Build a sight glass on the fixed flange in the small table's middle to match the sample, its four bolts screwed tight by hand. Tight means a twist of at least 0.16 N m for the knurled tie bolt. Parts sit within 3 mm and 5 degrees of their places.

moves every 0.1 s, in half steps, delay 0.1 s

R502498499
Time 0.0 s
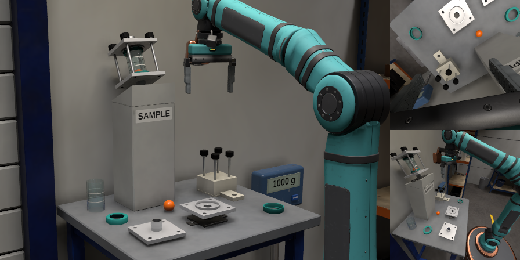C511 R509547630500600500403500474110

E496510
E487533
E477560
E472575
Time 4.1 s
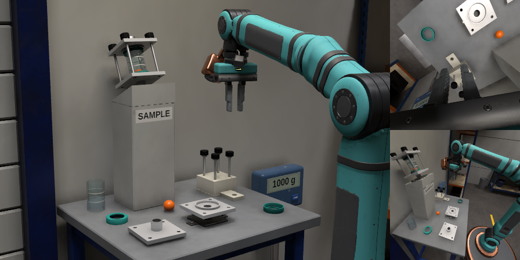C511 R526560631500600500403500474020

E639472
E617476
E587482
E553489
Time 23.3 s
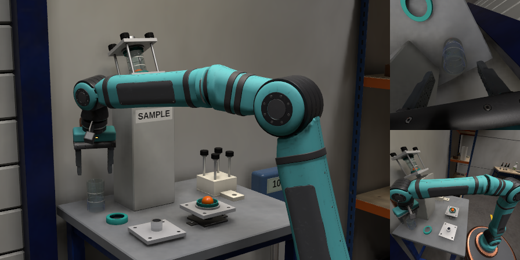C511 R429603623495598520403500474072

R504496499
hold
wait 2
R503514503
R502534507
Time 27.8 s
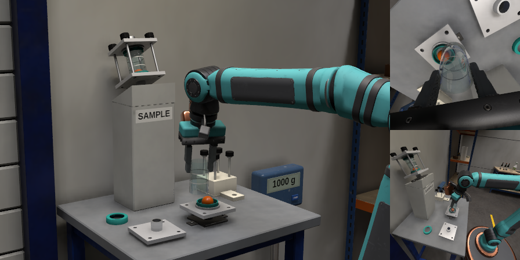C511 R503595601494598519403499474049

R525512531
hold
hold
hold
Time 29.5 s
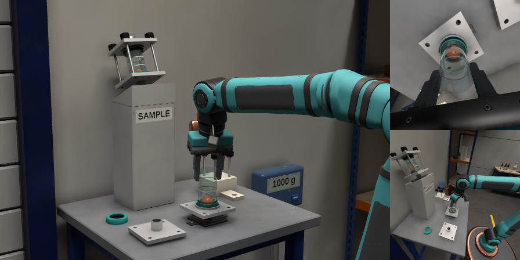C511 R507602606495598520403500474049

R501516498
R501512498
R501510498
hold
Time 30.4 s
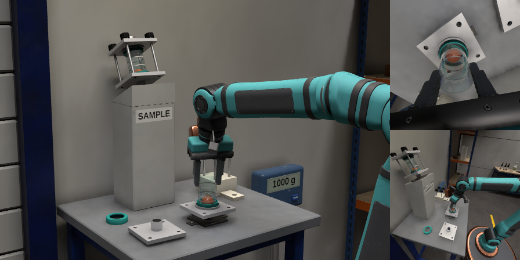C511 R507605606495598520404500473049

hold
hold
hold
hold
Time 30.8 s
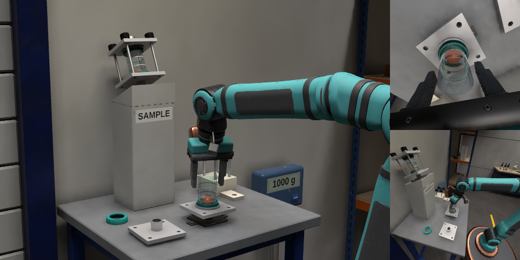C511 R507606606495598520404500473064

hold
R501482496
R503462490
R500434479
R490418462
R455436436
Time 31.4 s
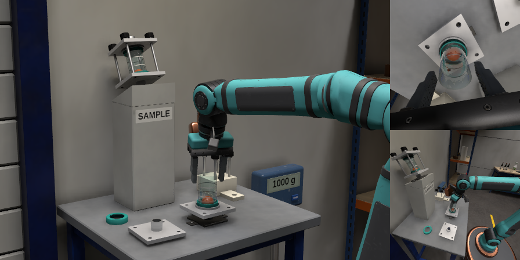C511 R507601605495598520404500473064

R418470415498500499500
R386508409
R368530416498500499460
R356544434498500501500
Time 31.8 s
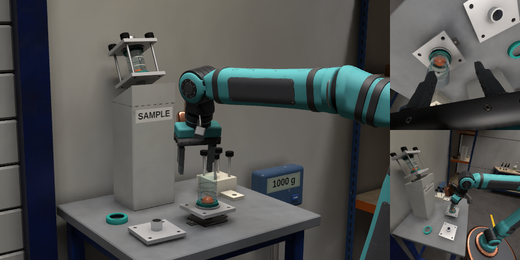C511 R497594594495598520404501473064

R351552455496500501500
R347558483494500500500
R348562508492500500500
R355562539490500499500
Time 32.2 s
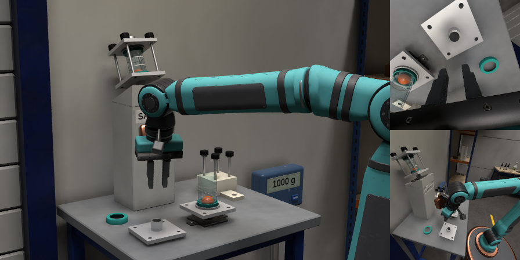C511 R472602585496598518404501474024

R365562561486500498500
R389560573482500497500
R414556574480500497500
R445546556480500497500
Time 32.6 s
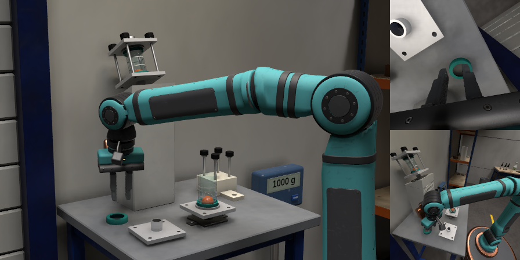C511 R449613593498599511404501474024

R470536535484500498500
R488522515490500497500
R496510505494500498500
hold
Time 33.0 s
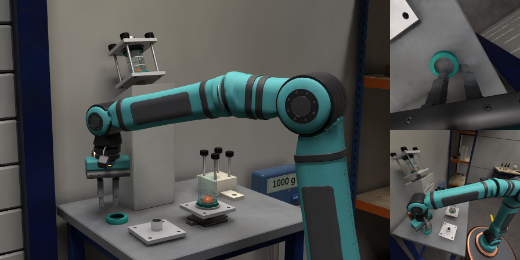C511 R442620601500600501404500474024

hold
hold
R502512499
R502530499
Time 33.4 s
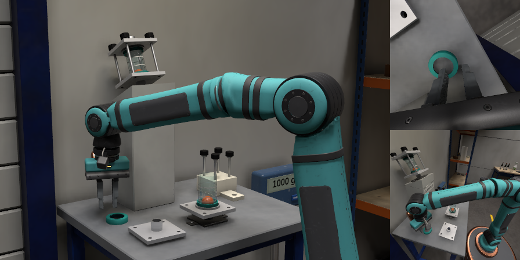C511 R442620601500600500404500474024

R504540499
R502538499
R502524499
R502512499
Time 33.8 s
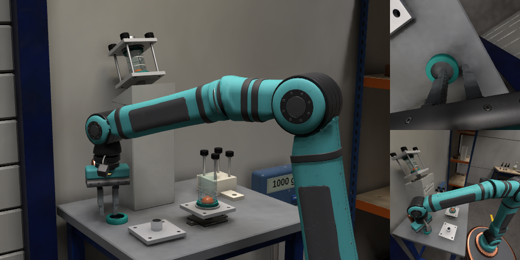C511 R442626601500600500404500474024

hold
hold
R502496499500500500483
hold
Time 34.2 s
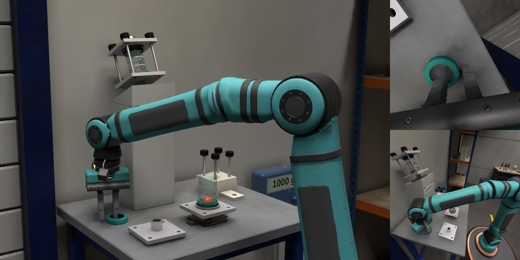C511 R442628601500600500404500474024

hold
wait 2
R502498499502500501496
hold
hold
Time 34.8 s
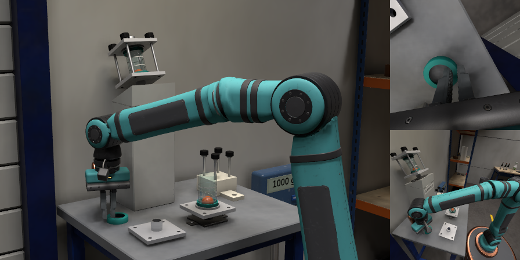C511 R442628601500600500404500474010

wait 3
R502496501
hold
hold
R502496499
hold
hold
R502478499
R504454495
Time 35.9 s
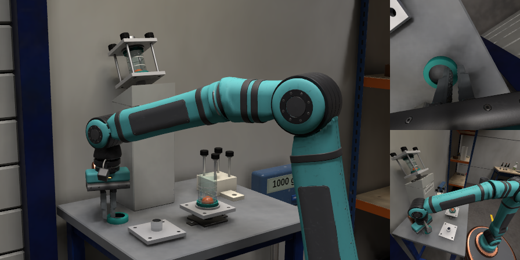C511 R442628601500600501404500474010

R507420481
R516394463
R540384438500500500504
R570390419
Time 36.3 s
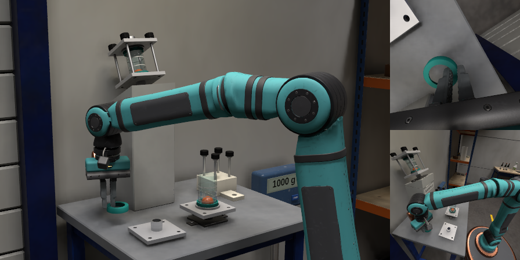C511 R443617599500600501404500474010

R607408426
R637424446
R656440484498500499500
R662448515
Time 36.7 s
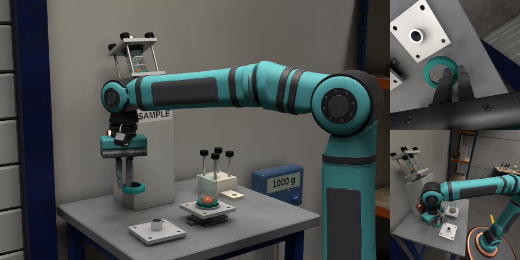C511 R458601587500600501404500474010

R662458544
R655462561
R642472572
R623480573
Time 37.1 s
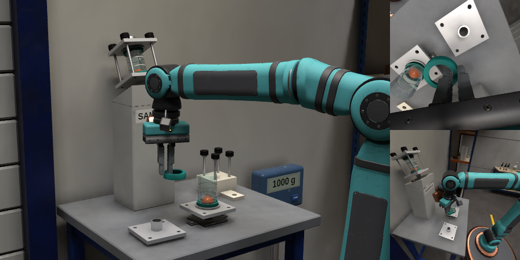C511 R484594592499600500404499474010

R593496561
R563508544
R535512524
hold
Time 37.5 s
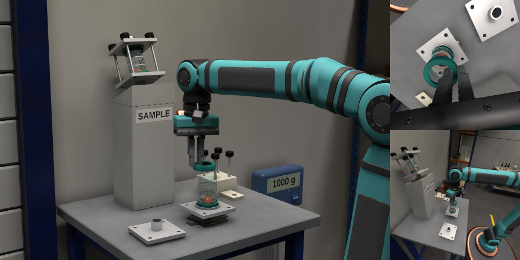C511 R501592603500600500404499474010

hold
hold
hold
hold
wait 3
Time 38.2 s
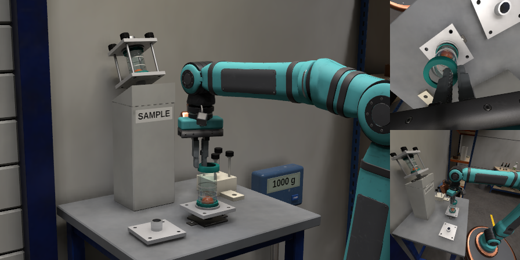C511 R502593604500600500404500474010

hold
R499510496
R499520496501500498500
R499528496
R499526496
R501522498
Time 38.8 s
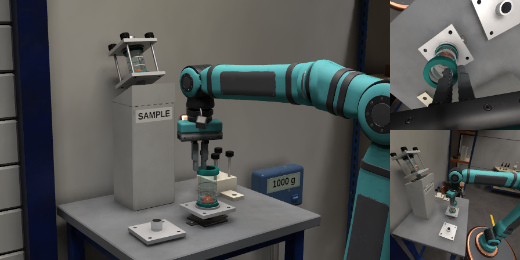C511 R502596604501600500404501474010

R501516498
hold
hold
hold
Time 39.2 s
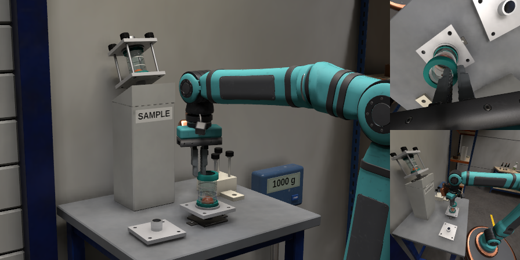C511 R502599604501600500404501474010

R502504499498500499510
R502504499498500499508
hold
hold
hold
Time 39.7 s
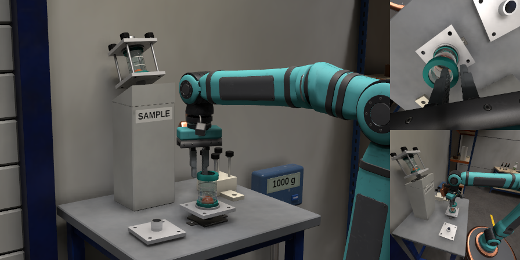C511 R502600604501600500404501474018

hold
R501482498
R497468495
R479462478
R456472455
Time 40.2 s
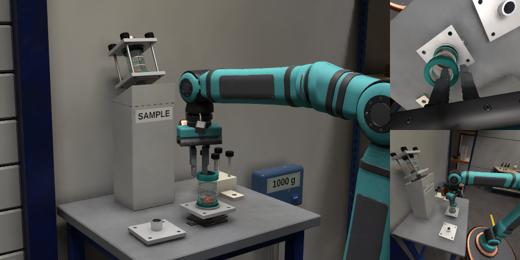C511 R502598604501600499404501474018

R437496435
R425522424501500502532
R417548415
R413566410
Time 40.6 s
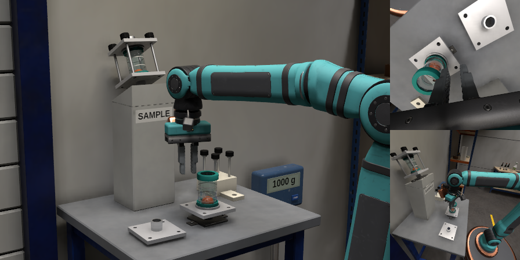C511 R493596595501600500404501474022

R419574416
R433576428
R453566450
R471552469
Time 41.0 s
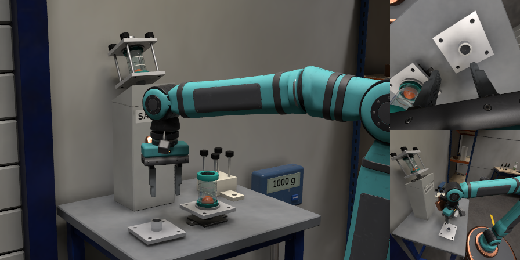C511 R479607582501600501404501474050

R488530484
R496514493
hold
hold
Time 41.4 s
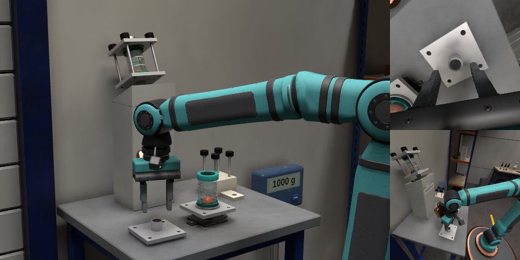C511 R476614578501600500404501474050

hold
R502512499
R502528499
R502542499
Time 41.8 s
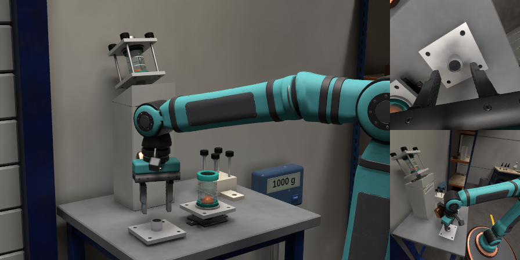C511 R475616578500600500404500474050

R502548499
R502544499
R502536499
R502522499
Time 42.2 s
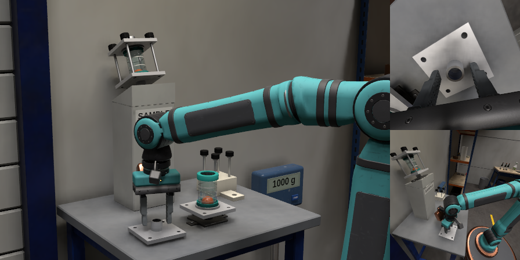C511 R476623578500600500404500474050

R502510499
hold
hold
R501498498500500500460
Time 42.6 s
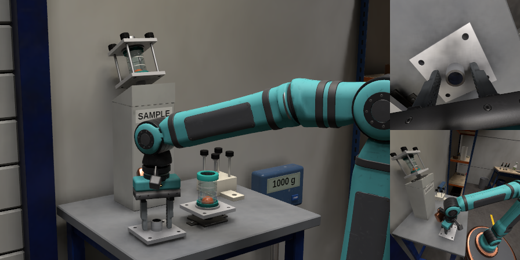C511 R476626578500600500404500474050

R501498498500500500460
R502498499500500500464
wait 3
R502486499
R502470499
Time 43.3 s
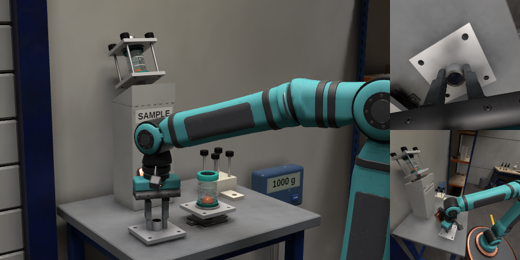C511 R476626578500600500404500473028

R502444501
R506418502
R514390508
R527374516499498502500
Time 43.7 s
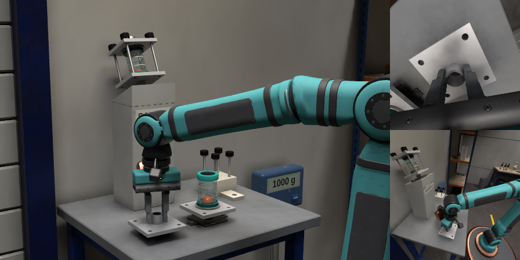C511 R476620578500600500404500474028

R545362533
R565362549500496500500
R587376568502494501500
R602396581502494501500
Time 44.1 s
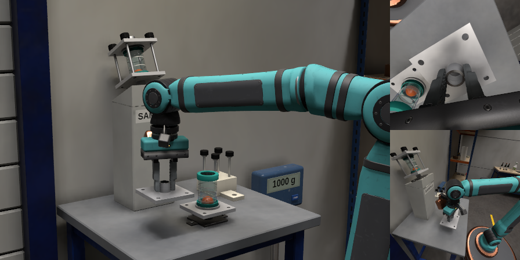C511 R482599583500600500404500473028

R608426588
R601454585500496500500
R588482575501496498500
R569502560501496498500
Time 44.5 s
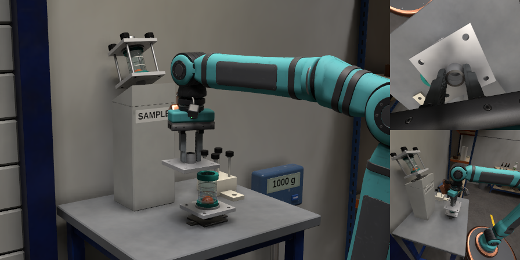C511 R498586597499600500405499470028

R548514541
R528520524
R513512511502498501500
hold
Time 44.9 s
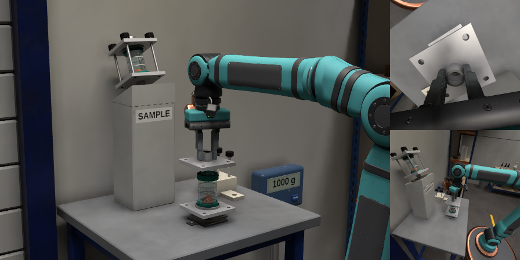C511 R507589605500600500405500468028

R503496499
R503494499500500500500
hold
hold
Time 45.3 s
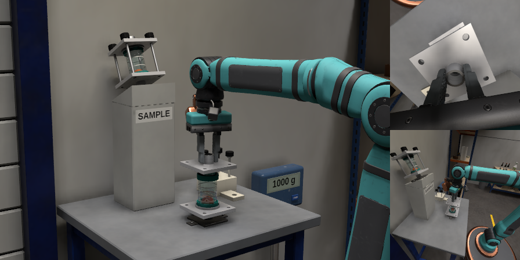C511 R508590606500600500405500467028

R501502498500498500500
R501510498500496500500
R501516498
R501514498
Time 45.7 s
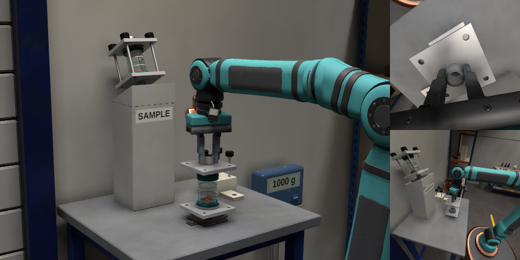C511 R508591606500600500406500467028

R501510498500498500500
R501506496
hold
hold
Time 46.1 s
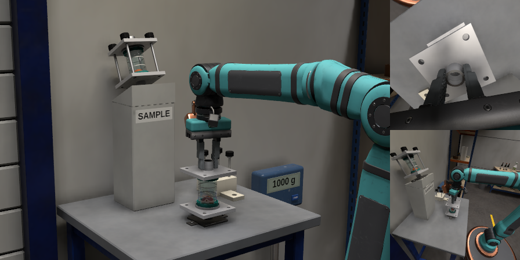C511 R508594606500600500406500465028

hold
R503502499498500499514
hold
hold
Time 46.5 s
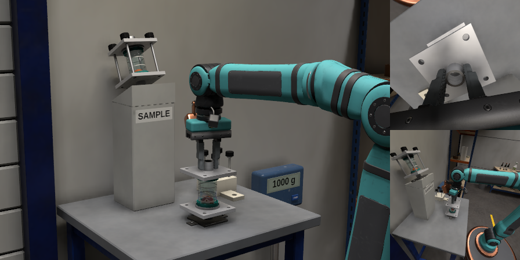C511 R508594605500600500406500465040

R501500498500500500500
hold
hold
R501482498
R501462503
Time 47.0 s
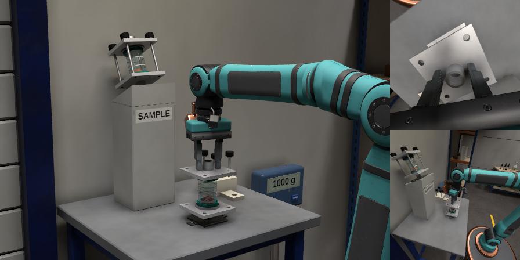C511 R508595605500600500406500465042

R504440518500494500500
R508432543500488500500
R515450585500474500500
R521478620500462500500
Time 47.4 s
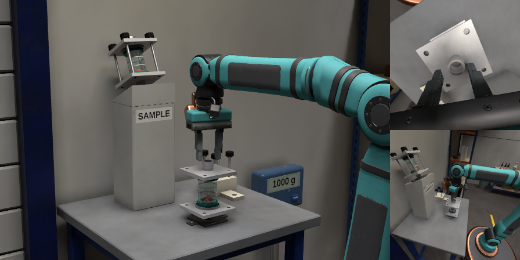C511 R508587608500600500407500463042

R523502646500450500500
R523510656500440500500
R522512659503430499500
R522514655503420500500
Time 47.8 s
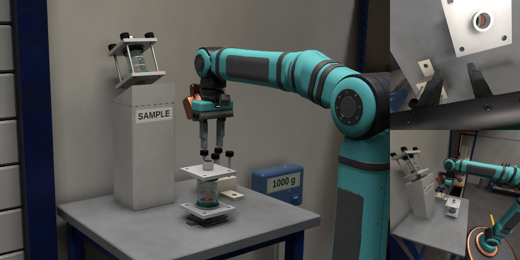C511 R511585630500600499420499440042

R518516641503412500500
R514520617502410499500
R510522580502420499500
R507524546502436499500
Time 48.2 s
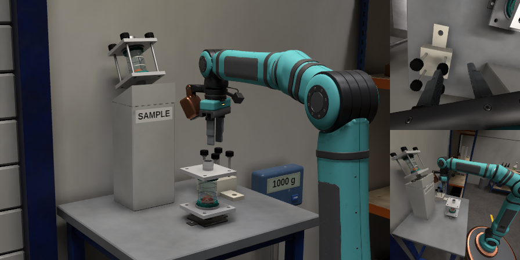C511 R514588654500600500457500410042

R505516520503460501500
R502508508500480500500
hold
hold
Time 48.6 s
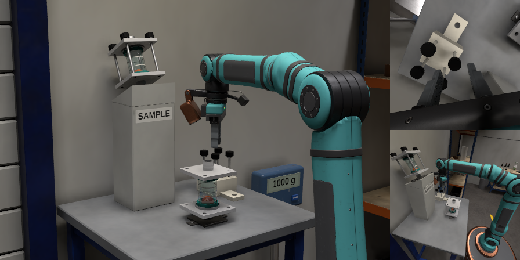C511 R515591660500600500484500401042

hold
hold
hold
R502510498
R501522496
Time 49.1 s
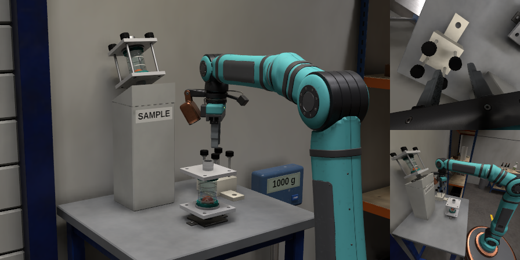C511 R515592661500600500485500401042

R501536496
R500542498
R502540498
R500532498
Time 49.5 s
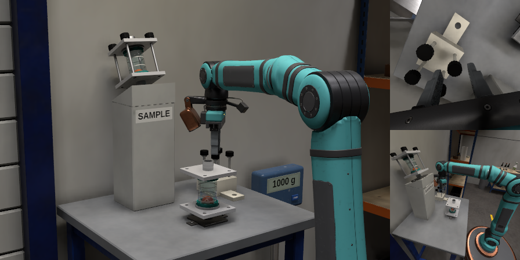C511 R515598661500600500485500401042

R502518498
hold
hold
hold
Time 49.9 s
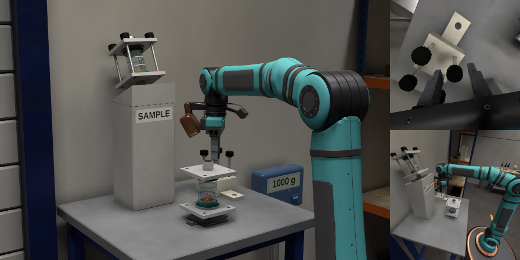C511 R515601661500600500485500401042

R502498498500500502460
R502498498500500500460
R502498498500500500460
hold
hold
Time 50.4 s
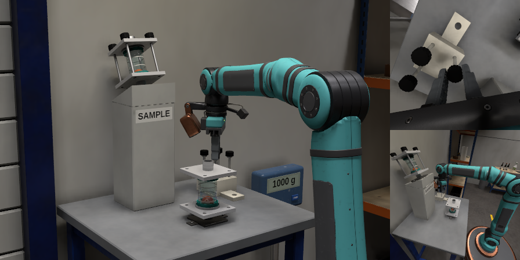C511 R515601660500600500485500401024

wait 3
R500482500
R500462500
R502430498
R505402495502498500500
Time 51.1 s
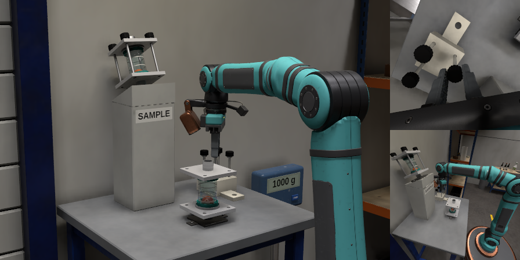C511 R515598661500600500485500401024

R518380483502494500500
R531370465500488500500
R541380432500482500500
R540400400500478500500
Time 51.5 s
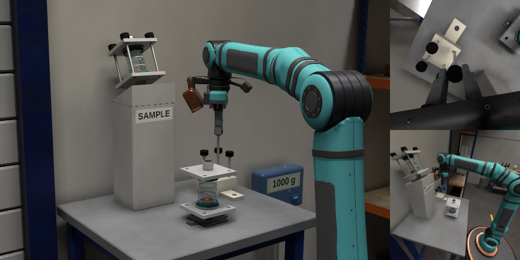C511 R518579657500600500489500401024

R520422375500478500500
R491438362500480500500
R458450363498482500500
R434456366498484500500
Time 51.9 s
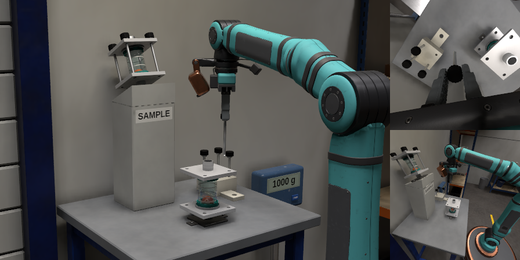C511 R520566637500600501501501400024

R413464376498486500500
R401472383498488500500
R399488399498490502500
R409502418500492502500
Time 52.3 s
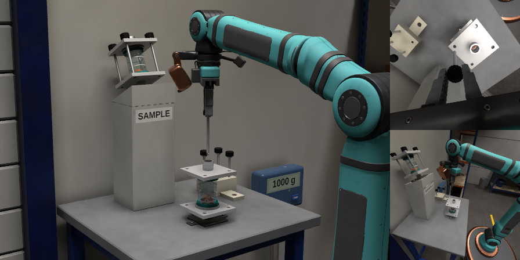C511 R506560617501600500510500400024

R431518445
R457526467
R480524485
R493514493
